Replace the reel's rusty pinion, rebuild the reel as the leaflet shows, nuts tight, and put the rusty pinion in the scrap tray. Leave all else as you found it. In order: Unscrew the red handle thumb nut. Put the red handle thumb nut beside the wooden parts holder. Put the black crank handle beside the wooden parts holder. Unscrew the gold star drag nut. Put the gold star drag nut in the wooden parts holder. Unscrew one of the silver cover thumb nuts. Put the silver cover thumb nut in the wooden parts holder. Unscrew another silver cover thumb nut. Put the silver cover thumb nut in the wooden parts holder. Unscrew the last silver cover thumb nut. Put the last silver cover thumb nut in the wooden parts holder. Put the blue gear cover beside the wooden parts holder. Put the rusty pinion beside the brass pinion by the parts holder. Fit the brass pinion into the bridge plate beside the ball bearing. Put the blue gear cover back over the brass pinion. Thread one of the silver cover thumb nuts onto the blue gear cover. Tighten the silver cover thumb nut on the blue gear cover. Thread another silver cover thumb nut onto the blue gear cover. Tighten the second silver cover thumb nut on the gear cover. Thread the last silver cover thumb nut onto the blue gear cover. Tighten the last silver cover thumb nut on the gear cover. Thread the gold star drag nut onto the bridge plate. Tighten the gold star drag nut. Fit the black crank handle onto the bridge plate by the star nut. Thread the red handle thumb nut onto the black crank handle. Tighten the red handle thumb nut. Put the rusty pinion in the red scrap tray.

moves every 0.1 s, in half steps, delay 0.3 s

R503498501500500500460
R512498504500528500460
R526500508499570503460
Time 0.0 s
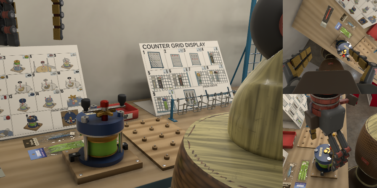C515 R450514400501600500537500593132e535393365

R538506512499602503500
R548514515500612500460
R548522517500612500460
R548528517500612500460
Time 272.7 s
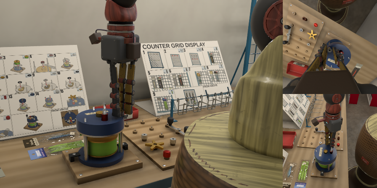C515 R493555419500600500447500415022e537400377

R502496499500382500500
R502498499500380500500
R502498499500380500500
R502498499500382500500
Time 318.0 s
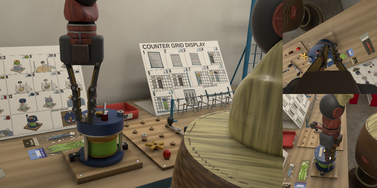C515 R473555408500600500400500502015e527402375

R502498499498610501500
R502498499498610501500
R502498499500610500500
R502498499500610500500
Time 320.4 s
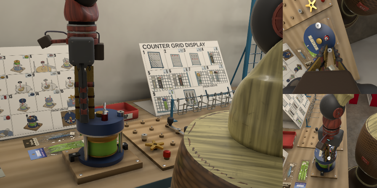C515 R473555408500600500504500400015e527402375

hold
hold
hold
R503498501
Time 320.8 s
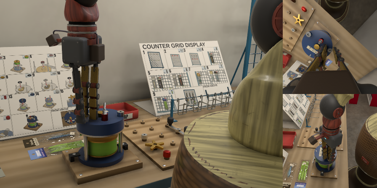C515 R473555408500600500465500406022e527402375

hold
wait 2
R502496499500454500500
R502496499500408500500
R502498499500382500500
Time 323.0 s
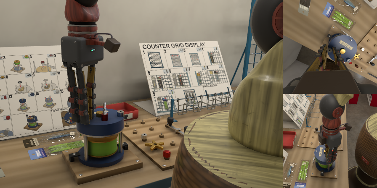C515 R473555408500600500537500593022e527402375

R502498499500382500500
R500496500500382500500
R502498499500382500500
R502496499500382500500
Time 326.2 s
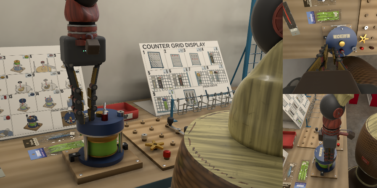C515 R473555408500600500593500537015e527402375

R502498499501618502500
R502498499500618500500
R503498501498618501500
R503498501500618500500
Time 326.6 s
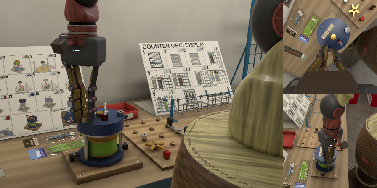C515 R473555408500600500590500456015e527402375

R503498501500620500510
R503498501500620500507
R503498501500610500500
R503498501500572500500
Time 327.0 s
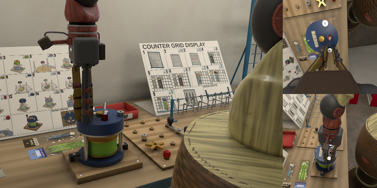C515 R473555408500600500528500404015e527402375

hold
hold
R502496499
hold
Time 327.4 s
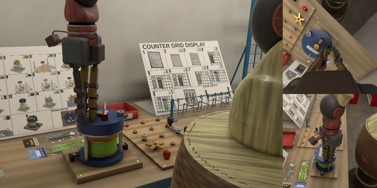C515 R473555408500600500466500406019e527402375

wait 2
R502498499500454500500
R503498501500408500500
R503498501500384500500
R503496501500382500500
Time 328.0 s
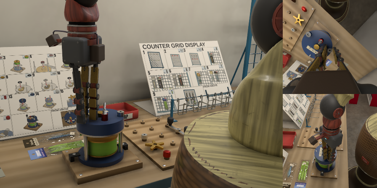C515 R473555408500600500466500406022e527402375

R502496499500382500500
R502496499501382502500
R504498499500382500500
R504498501500382500500
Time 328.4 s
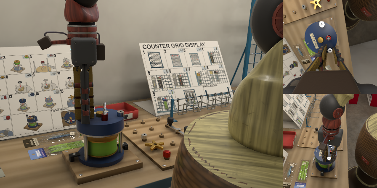C515 R473555408500600500536500407022e527402375

R503498501500382500500
R501496502500382500500
R503496501500382500500
R503498501500382500500
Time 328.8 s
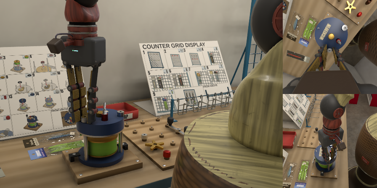C515 R473555408500600500593500464022e527402375

R502498499500382500500
R502498499501380502500
R502496499501380502500
R503498501502382499500
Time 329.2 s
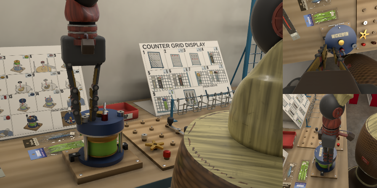C515 R473555408500600500589500545022e527402375

R503496501502382499500
R502498499500382500500
R502498499500382500500
R502498499500382500500
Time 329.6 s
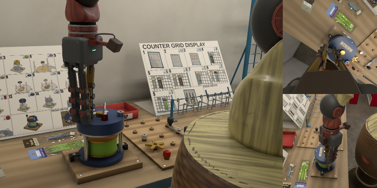C515 R473555408500600500526500596022e527402375

R502496499500382500500
R502496499501382502500
R503496501501382502500
R502498499502382499487
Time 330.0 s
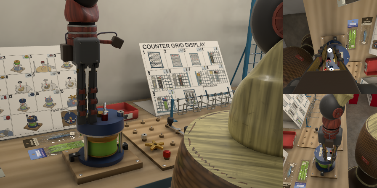C515 R473555408500600500446500584022e527403375

R502498499502382499500
R502498499500388500500
R502496499500428500500
R502496499500470500500
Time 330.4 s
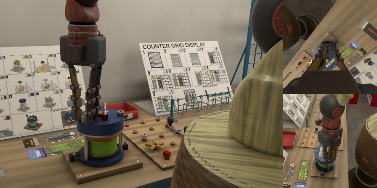C515 R473555408500600500401500517022e527402375

hold
hold
hold
hold
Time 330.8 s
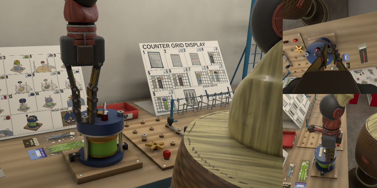C515 R473555408501600500407501464015e527403375

R503496501501546502500
R503496501501594502500
R503496501500618500500
R503496501498618501500
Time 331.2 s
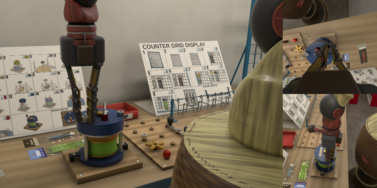C515 R473555408501600500407500464015e527403375

R503496501498618501500
R503496501498618501500
R503496501500618500500
R503496501500618500500
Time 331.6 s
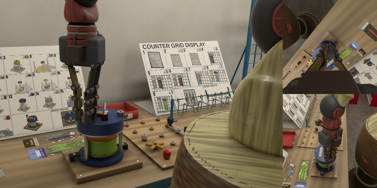C515 R473555408500600500406500535015e527403375

R503496501500618500500
R503496501498618501500
R502496499498618501500
R502496499500618500500
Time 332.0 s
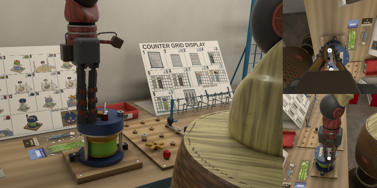C515 R473555408500600500463500593015e527403375

R502496499500618500500
R502496499500620500500
R502496499499620503500
R502496499499618503500
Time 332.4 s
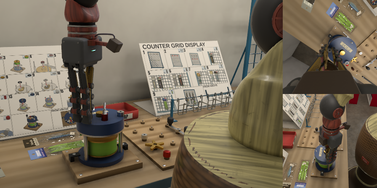C515 R473555408500600500544500590015e527403375

R502496499500618500500
R502496499500618500500
R502496499500618500500
R502496499499618503500
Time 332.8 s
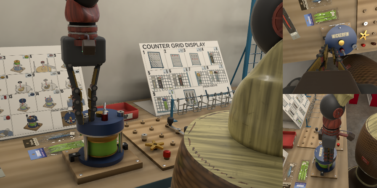C515 R473555408500600500596500527015e527402375

R502496499499618503500
R502496499500618500500
R502496499500618500500
R502496499500618500510
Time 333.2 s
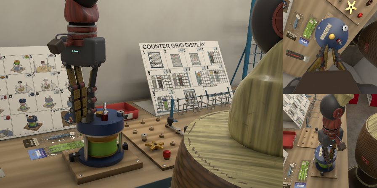C515 R473555408500600500585500447015e527403375

R503496501500618500507
R503496501500610500500
R503496501500572500500
R503496501500530500500
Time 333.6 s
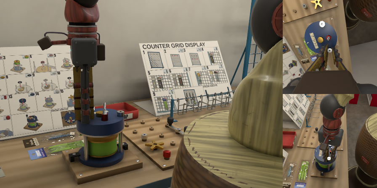C515 R473555408500600500518500402015e527402375

R502498499
hold
R502498499
hold
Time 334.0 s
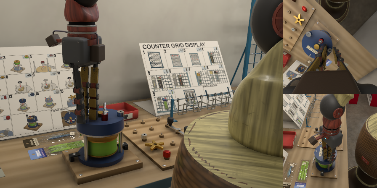C515 R473555408500600500466500406022e527402375

hold
R502498499500456500500
R502498499500410500500
R503498501500386500500
R504496501500384500500
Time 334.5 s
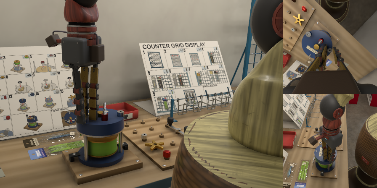C515 R473555408500600500466500406022e527403375

R504496501500384500500
R502496499500382500500
R502498499500384500500
R503498501500384500500
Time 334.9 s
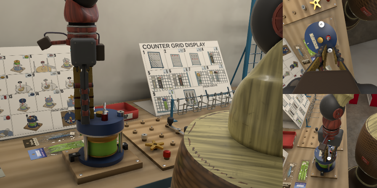C515 R473555408501600500535500406022e527403375

R503498501500384500500
R503496501500384500500
R502496499500384500500
R503496501500384500500
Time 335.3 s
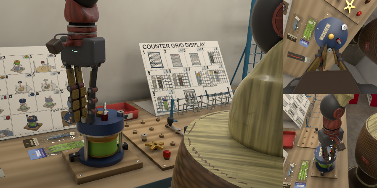C515 R473555408500600500592500462022e527402375

R503498501500384500500
R503498501500384500500
R502498499500384500500
R500496500500384500500
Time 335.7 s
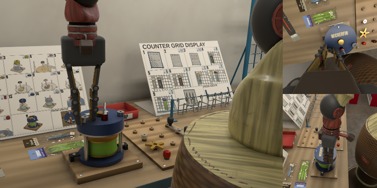C515 R473555408500600500591500542022e527402375

R502496499500384500500
R502498499500384500500
R502498499501384502500
R503498501501384502500
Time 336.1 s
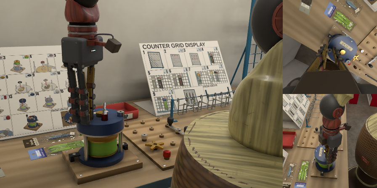C515 R473555408500600500532500595022e527403375

R503496501502384499500
R502498499502384499500
R500498500500384500500
R502498499500384500487
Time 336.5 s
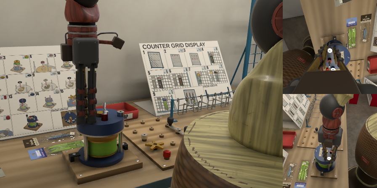C515 R473555408500600500453500588022e527403375

R502496499501384502500
R504496499501390502500
R504496499500428500500
hold
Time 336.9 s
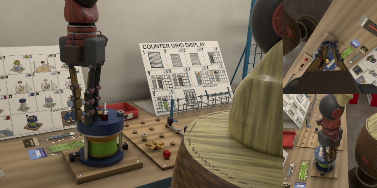C515 R472555408500600500403500526022e527403375

hold
R503498501
hold
hold
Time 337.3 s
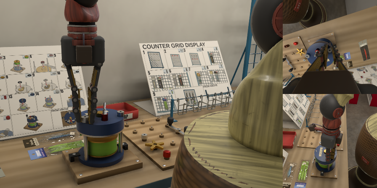C515 R473555408500600500404500474016e527403375

R503498501500542500500
R503498501500586500500
R503498501500608500500
R503498501500608500500
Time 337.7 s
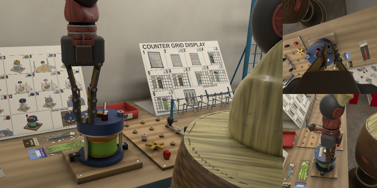C515 R473555408500600500403500474015e527403375

R503498501500610500500
R503498501500610500500
R503498501500610500500
R503498501500608500500
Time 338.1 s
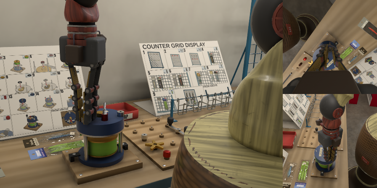C515 R473555408500600500408500539015e527403375

R503498501498608501500
R503498501498610501500
R502498499500610500500
R502498499500610500500
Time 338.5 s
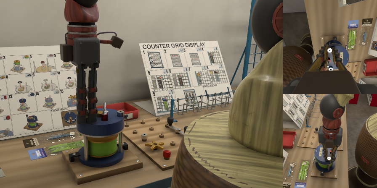C515 R473555408500600500453500588015e527403375

R502498499500610500500
R502498499499610503500
R502498499499608503500
R502498499500608500500
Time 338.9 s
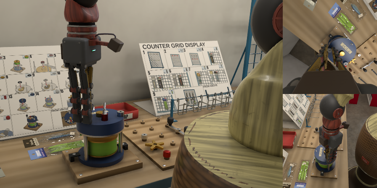C515 R473555408500600500537500593015e527403375

R502498499500610500500
R502498499498610501500
R502498499498610501500
R502498499501608502500
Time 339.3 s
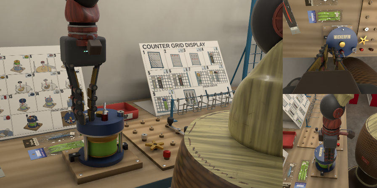C515 R473555408500600500591500542015e527403375

R502498499500608500500
R502498499500610500500
R502498499500610500500
R503498501500602500500
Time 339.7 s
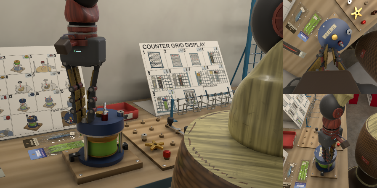C515 R473555408500600500594500466015e527403375

R503498501501566502500
R503498501501528502500
hold
hold
